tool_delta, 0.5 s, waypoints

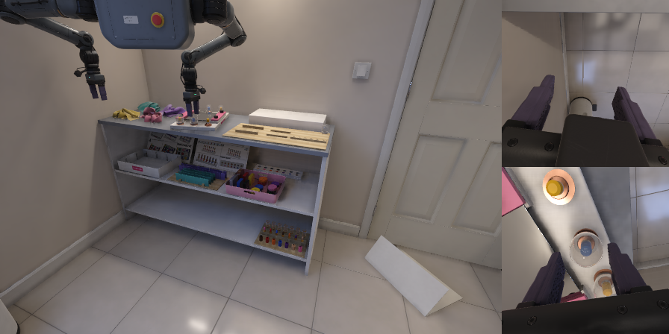R -325 328 1372, 0 100 0, -38 0 -92, 55. L -851 248 1394, 0 100 0, 86 0 -52, 76. Base. Camera 1239, 0 44 90, 100 -1 0

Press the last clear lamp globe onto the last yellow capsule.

R570460470500500500500 L500500499499501500500 B500500500
